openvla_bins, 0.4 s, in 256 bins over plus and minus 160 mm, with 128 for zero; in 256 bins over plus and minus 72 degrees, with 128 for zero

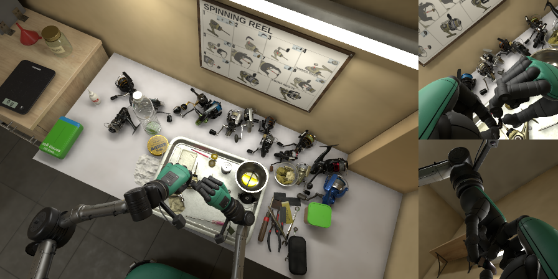R -58 135 849, -81 -54 21, -3 -31 -95, 6, tips 18 31 106, 18 62 108, 6 43 68, -10 40 61, -21 39 54. L -72 139 838, 13 33 94, -55 81 -21, 0, tips 16 -40 123, 17 -53 124, 6 -45 63, -10 -43 56, -22 -42 51. Base. Camera 1039, 0 -36 -93

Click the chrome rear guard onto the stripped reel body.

127 126 127 133 123 130 17 128 128 128 128 128 128 128 128 131 128 128 129 128 128 130 128 128 128 128 128 128 0 128 128 128 128 128 128 128 128 128 128 128 128 128 128 128 128 128 128
